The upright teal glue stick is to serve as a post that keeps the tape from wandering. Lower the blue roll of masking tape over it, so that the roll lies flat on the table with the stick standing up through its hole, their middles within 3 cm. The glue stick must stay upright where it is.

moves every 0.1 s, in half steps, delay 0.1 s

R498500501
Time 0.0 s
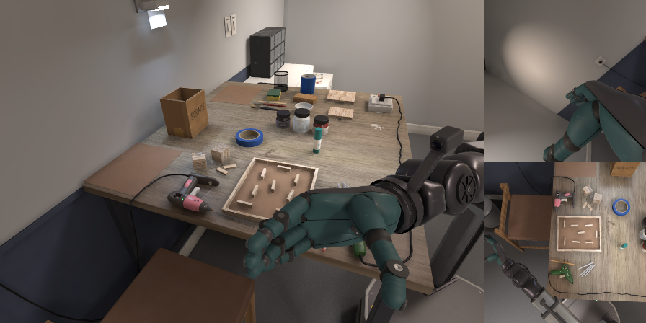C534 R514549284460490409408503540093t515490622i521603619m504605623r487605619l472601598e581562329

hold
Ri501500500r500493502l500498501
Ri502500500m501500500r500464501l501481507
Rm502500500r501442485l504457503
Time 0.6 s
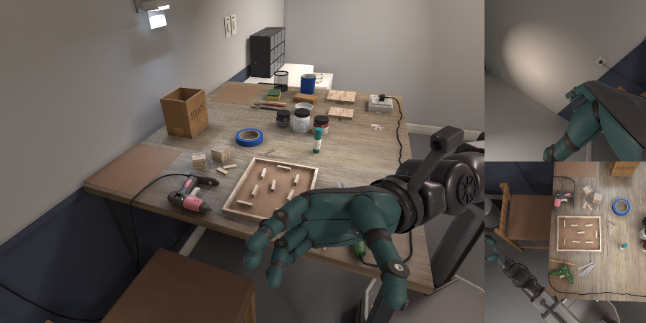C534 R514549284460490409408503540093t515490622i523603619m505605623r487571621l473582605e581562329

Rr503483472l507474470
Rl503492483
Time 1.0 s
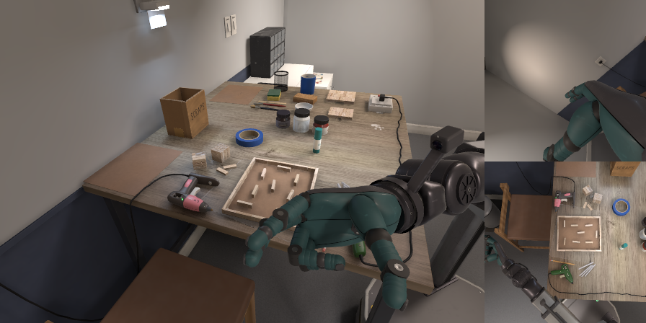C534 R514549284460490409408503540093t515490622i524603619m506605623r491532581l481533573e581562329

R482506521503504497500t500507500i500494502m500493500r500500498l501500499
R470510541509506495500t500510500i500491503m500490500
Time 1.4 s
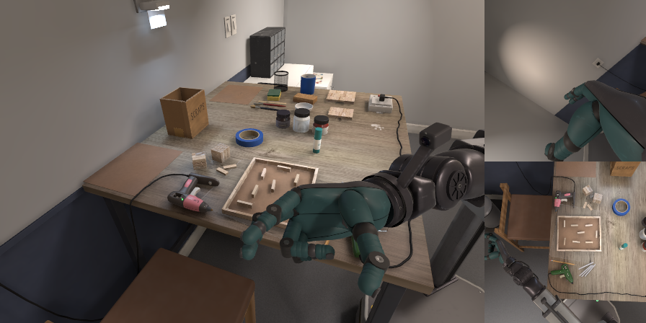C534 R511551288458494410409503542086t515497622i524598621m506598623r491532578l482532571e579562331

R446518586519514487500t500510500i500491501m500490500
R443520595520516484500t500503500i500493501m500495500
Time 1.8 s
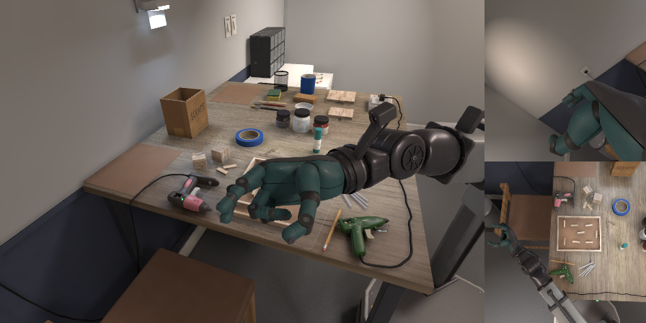C534 R500554305450509414414505550063t515508622i524587623m506586623r491532578l482532571e572558342

R454520600517520483500t500502500i500499500
R456520601517520483500t500501500m500498500
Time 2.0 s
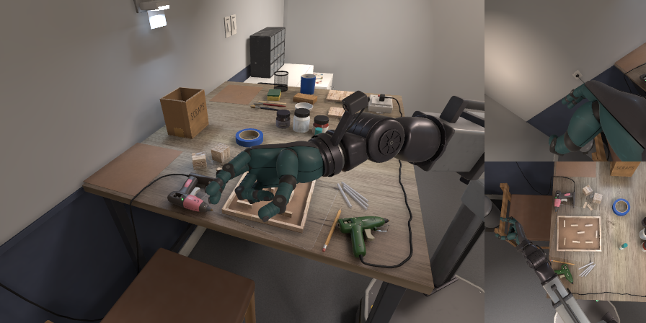C534 R495557315446517418417506556063t515508622i524586623m506586623r491532578l482532571e569556348

R459520602517520483500t500510499i500495500m500493499r500499497l501500498
R461520604517522481500t500501500i500500499m501500500r500500499l501500500
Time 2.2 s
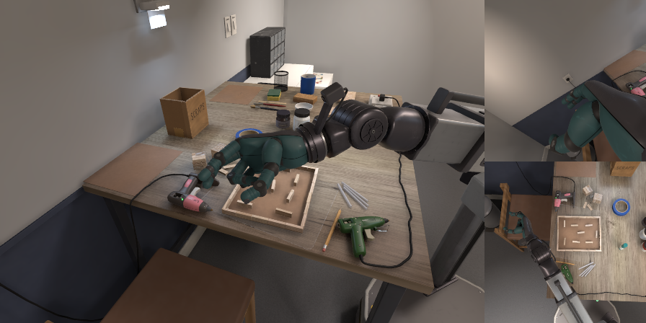C534 R490559326442525423421507561061t515509622i524585623m506585623r491532578l482532571e565555353

R464520605515524482500i500501500m500502500
R468520603515524482500r500500501l500500501
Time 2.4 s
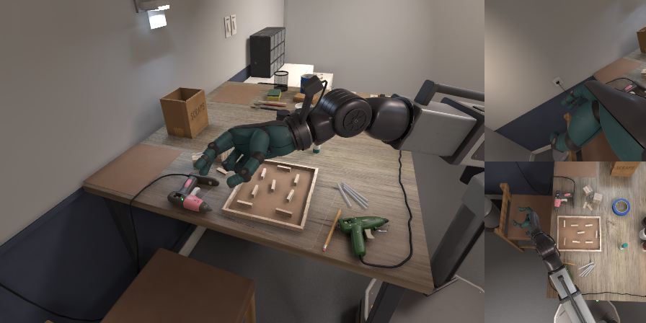C534 R486562337438534429427509568053t515514622i524582623m506581623r491531577l482532569e562553358

R470520605515526482500
R475520605513526483500
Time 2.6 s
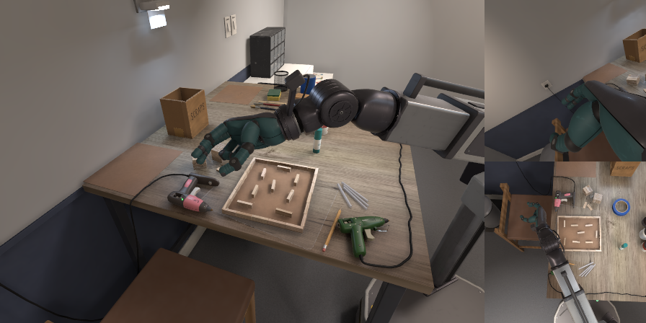C534 R483564348435541436433509574059t515511622i524585623m506585623r491532578l482532570e559551363

R479520606513526483500
R482520607512526481500
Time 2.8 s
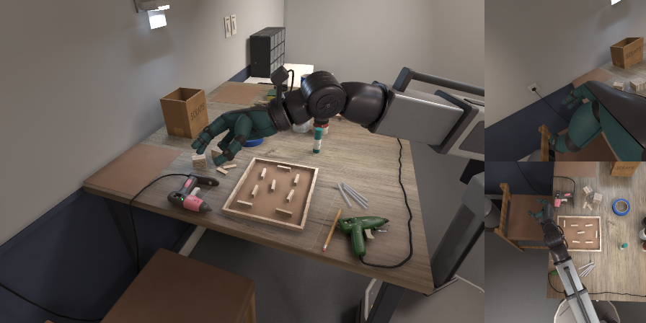C534 R480566360432548444441510580060t515510622i524585623m506585623r491531578l482532570e556550368

R484520606510528481500
R486522607511530483500
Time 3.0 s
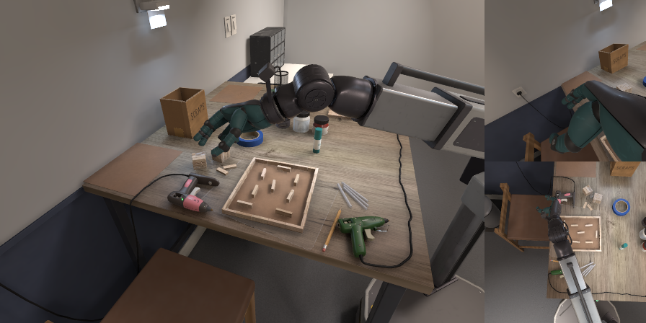C534 R478568371431554452449510585060t515510622i524585623m506585623r491531578l482532570e553548373

R490522606511530483500
R494520606511530483500
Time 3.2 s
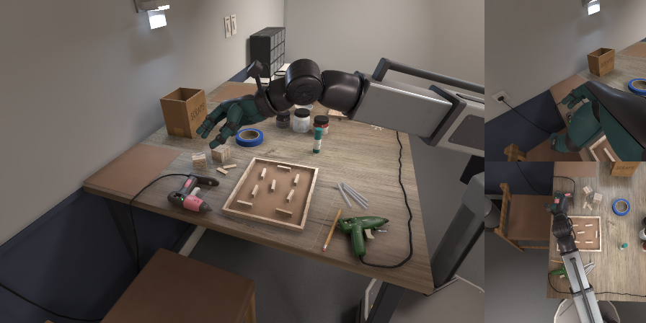C534 R477571383430560461458510590060t515510622i524585623m506585623r491531578l482532570e549548378

R496520606511530483500
R499522607511530483500
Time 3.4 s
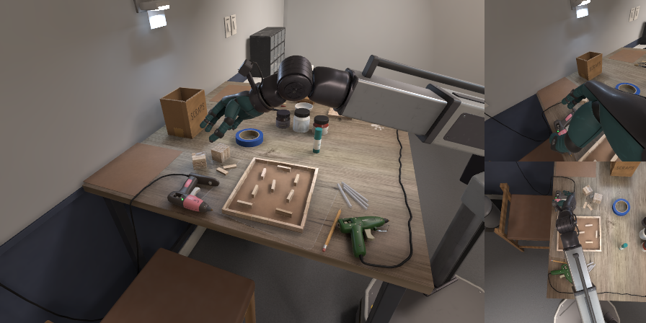C534 R476573395430566471469509595060t515510622i524585623m506585623r491531578l482532570e546547382

R501522606512530485500
R504520605510530488500
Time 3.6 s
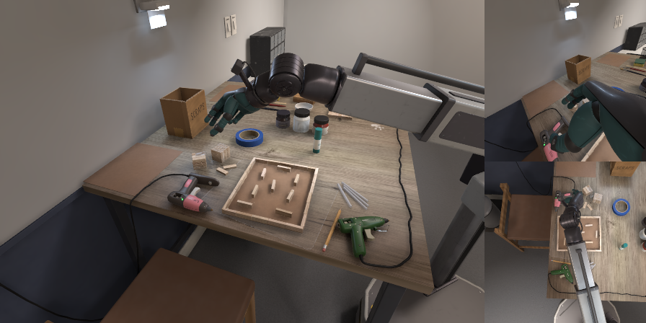C534 R477575406432571481479507598060t515510622i524585623m506585623r491531578l482532570e543547387

R509520605509530488500
R513522604507526491500
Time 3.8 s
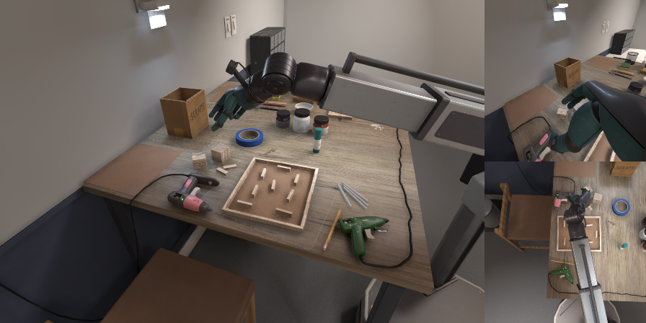C534 R477577418434574490490504599060t515510622i524585623m506585623r491531578l482532570e540548393

R516524607506524493500
R520522606503520497500
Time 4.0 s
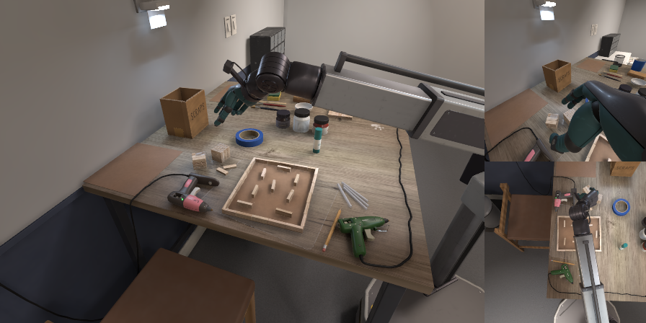C534 R479580429436576499500502600060t515510622i524585623m506585623r491531578l482532570e538549399

R522520607501518497500
R527522607501518497500
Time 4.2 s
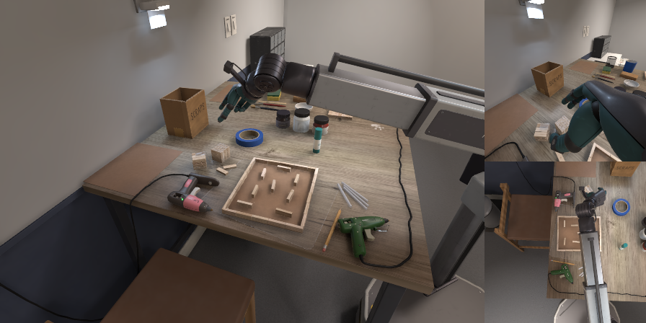C534 R481582441437577504507501600060t515510622i524585623m506585623r491531578l482532570e537551406

R529522607502518499500
R532524603500516500500
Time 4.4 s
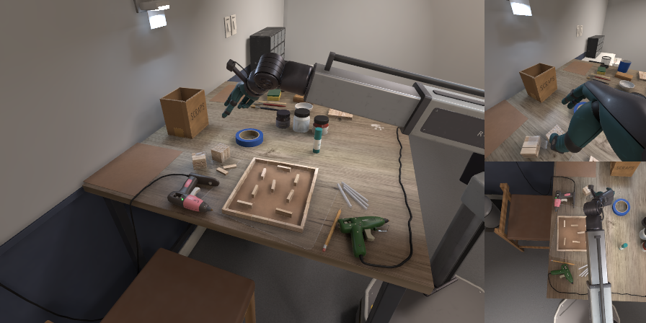C534 R483584452438578508513500599060t515510622i524585623m506585623r491531578l482532570e537553414

R533526603500514500500
R535536600502514499500
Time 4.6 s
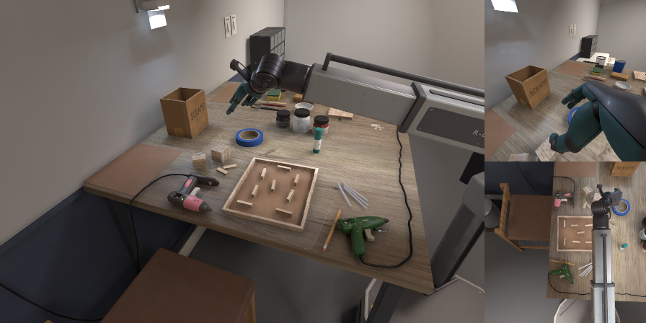C534 R487587463438578511519500598060t515510622i524585623m506585623r491531578l482532570e538555422

R534546594502516499500
R532558586500514500500
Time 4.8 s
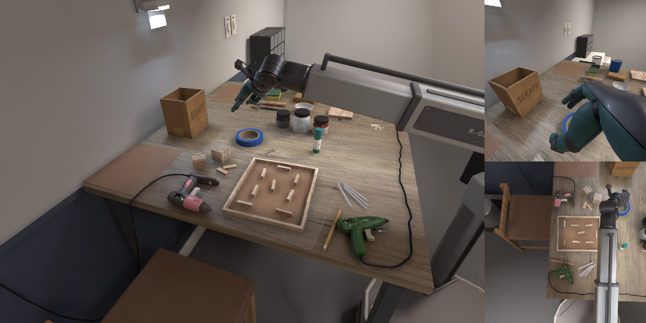C534 R490590474439578514523500597060t515510622i524585623m506585623r491531578l482532570e540558431

R530568581500512500500
R524576566502510499500
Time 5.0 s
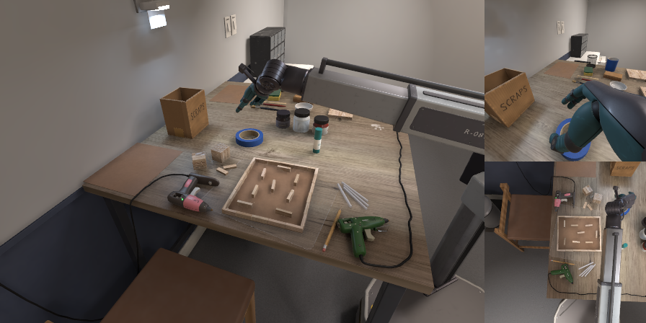C534 R494596484440578517528500596060t515510622i524585623m506585623r491531578l482532570e541563438

R517580551502508499500
R511572536500506500500
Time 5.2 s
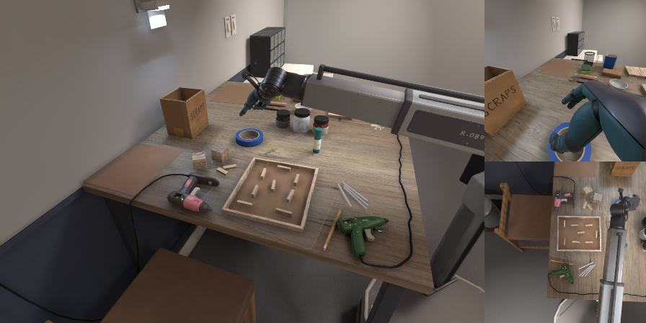C534 R497604492440578520532500595060t515510622i524585623m506585623r491531578l482532570e543570443

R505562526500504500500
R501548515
